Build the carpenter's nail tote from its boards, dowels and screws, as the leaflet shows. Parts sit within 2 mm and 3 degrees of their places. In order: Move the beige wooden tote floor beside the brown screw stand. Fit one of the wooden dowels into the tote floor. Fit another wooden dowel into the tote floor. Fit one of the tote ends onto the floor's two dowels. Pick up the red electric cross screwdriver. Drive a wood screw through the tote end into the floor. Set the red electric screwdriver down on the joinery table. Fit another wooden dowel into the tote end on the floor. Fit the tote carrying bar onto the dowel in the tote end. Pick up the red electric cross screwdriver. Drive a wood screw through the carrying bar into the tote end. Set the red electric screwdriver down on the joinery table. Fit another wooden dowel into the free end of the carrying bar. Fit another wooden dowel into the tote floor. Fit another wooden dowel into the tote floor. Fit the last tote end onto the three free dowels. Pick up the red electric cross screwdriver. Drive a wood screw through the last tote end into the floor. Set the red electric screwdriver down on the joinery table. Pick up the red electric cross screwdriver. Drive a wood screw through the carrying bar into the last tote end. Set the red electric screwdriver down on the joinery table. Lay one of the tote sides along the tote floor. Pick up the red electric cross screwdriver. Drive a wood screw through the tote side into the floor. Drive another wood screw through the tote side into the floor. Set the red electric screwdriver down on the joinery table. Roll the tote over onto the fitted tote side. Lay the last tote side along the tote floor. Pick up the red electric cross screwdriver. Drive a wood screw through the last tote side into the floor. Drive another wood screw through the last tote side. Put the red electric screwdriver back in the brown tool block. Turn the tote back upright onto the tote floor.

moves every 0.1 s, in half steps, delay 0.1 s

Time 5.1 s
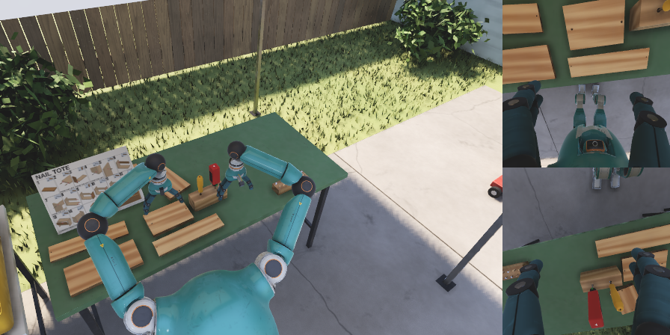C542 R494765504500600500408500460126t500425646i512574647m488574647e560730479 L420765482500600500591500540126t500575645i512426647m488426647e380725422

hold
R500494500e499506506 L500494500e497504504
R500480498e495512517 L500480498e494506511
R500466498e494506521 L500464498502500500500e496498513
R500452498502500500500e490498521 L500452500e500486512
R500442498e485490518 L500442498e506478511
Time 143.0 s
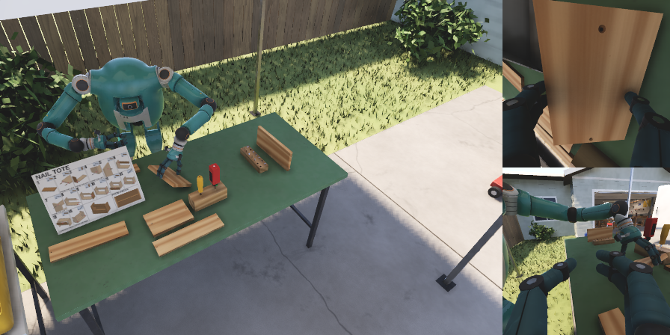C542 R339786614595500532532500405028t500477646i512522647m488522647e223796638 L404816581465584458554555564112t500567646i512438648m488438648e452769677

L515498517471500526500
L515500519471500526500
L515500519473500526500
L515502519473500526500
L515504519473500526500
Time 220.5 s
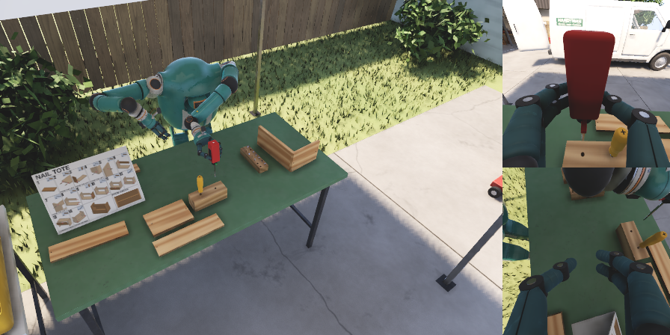C542 R403759594559579517539491408028t500477646i512522647m488522647e314739627 L467758557555519419417501444035t500525645i512473646m488473646e479723659

L500476500
hold
hold
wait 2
B499502500
B498505501
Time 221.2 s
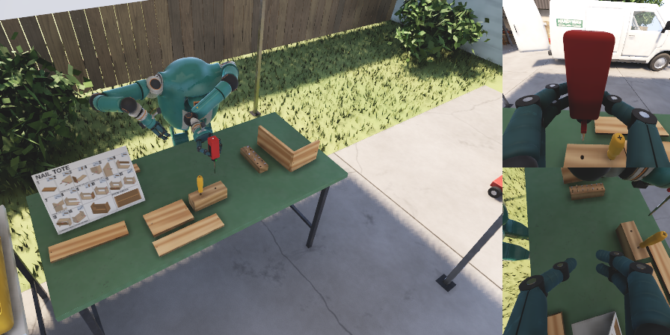C542 R403759594559579517539491408028t500477646i512522647m488522647e314739627 L467755557555519419417500444035t500525645i512473646m488473646e480721660

B497508501
B497510502
B496512502
B495515502
B494518502
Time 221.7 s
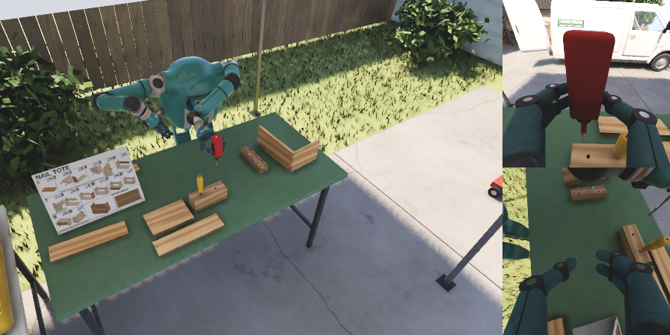C542 R408759597558579518539491408028t500477646i512522647m488522647e319739631 L471755561555519419417501444035t500525645i512473646m488473646e485721664

B493520503
B492522504
B492524504
B491526504
B490527504
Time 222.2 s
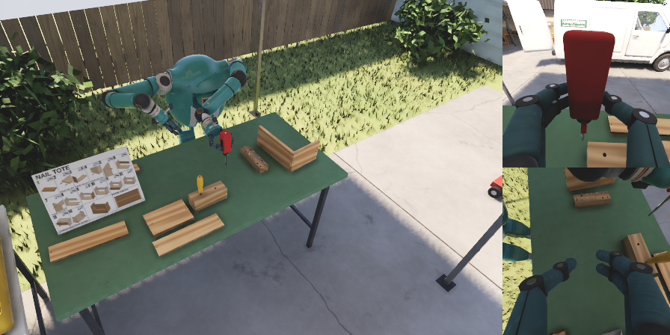C542 R418759606558579518540491409028t500477646i512522647m488522647e330739639 L482755570556519420418501443035t500525645i512473646m488473646e495721674

B489529504
B489531504
B489533505
B488535506
B487536506
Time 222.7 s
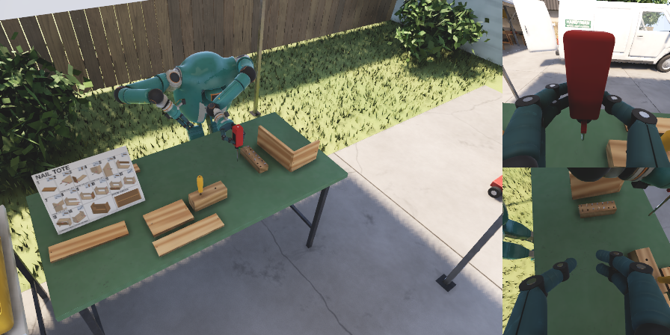C542 R433759619558579519542491410028t500477646i512522647m488522647e344739650 L498755584558519421419500441035t500525645i512473646m488473646e509721689

B487537505
B487537505
B487538506
B486539506
B486540506
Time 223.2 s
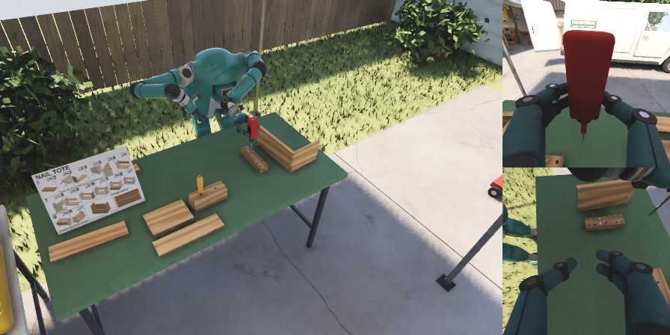C542 R450759634558579521544491411028t500477646i512522647m488522647e361739664 L516755601559519422420501440035t500525645i512473646m488473646e525721706

B486541506
B486541506
B486540506
B486540506
B486540506
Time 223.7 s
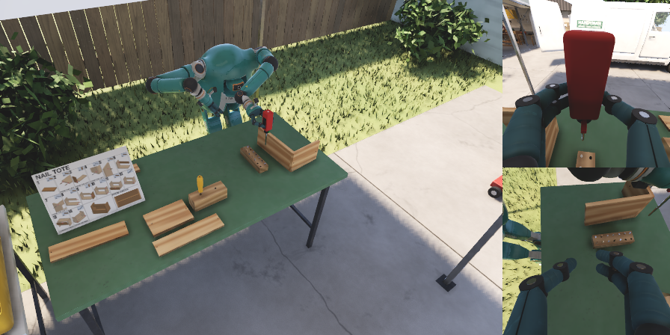C542 R469759652557579522546491412028t500477646i512522647m488522647e379739680 L535755620561519423422500438035t500525645i512473646m488473646e542721725

B486539506
B486538506
B486538505
B487537505
B488536505
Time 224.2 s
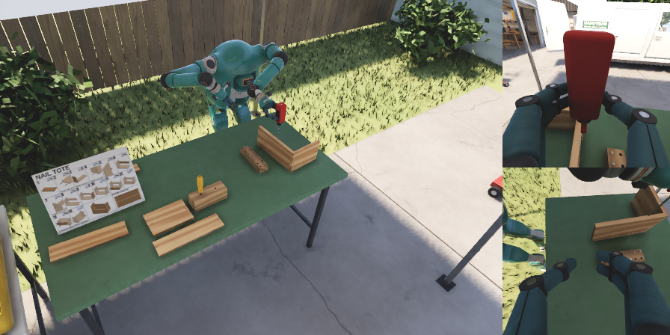C542 R486759669557579523548491413028t500477646i512522647m488522647e396739695 L553755638563519425423500436035t500525645i512473646m488473646e557721744

B488535506
B488533505
B489531505
B490530504
B490528504
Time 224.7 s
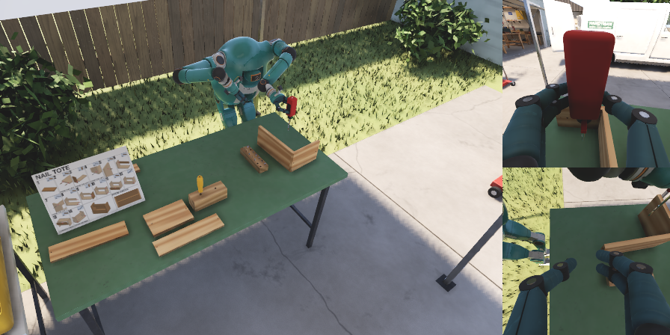C542 R501759684556579524549491414028t500477646i512522647m488522647e410739708 L568755655564519426424500435035t500525645i512473646m488473646e570721760

B490526504
B491524504
B492523503
B493520503
B494518503
